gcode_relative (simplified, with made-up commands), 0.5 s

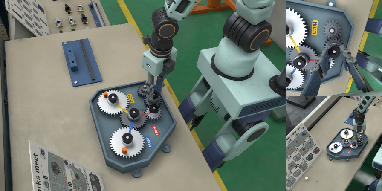R 298 -32 101, 0 -1 -100, -91 -42 0, 31. Base. Camera 605 551 828, -27 -60 -75, -94 34 7

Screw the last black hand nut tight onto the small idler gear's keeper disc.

G91 G1 X0.0 Y0.0 Z0.0 A0.0 B0.0 C0.0 S18.2
